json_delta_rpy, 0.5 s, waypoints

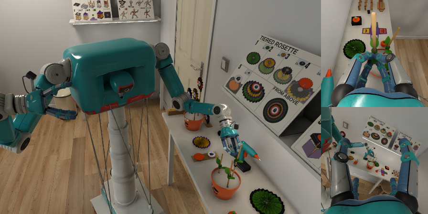R 351 -296 577, 25 96 -7, 89 -26 -37, 126, tips 0 -73 123, 72 0 123, 0 72 123, -72 0 123. L 619 304 228, 75 -28 -61, 16 -81 57, 1, tips 0 7 122, 8 0 123, 0 -7 123, -7 0 123. Base. Camera 1057 -425 953, -70 49 -52, 57 82 1

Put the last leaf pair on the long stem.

{"right": {"position": {"x": 0.0, "y": 0.0, "z": -0.3}}, "left": {"position": {"x": -1.6, "y": -0.1, "z": -25.7}, "rotation": {"roll": -0.1, "pitch": 0.1, "yaw": -0.2}, "grip": 0.00, "thumb": {"thumb_x": 0.0, "thumb_y": -6.8, "thumb_z": -3.8}, "index": {"index_x": -9.2, "index_y": 2.0, "index_z": -5.6}, "middle": {"middle_x": -1.0, "middle_y": 9.0, "middle_z": -5.0}, "ring": {"ring_x": 9.9, "ring_y": 2.0, "ring_z": -5.6}}, "base": {"forward": 0.2, "left": 0.0, "turn_left": 0.0}}
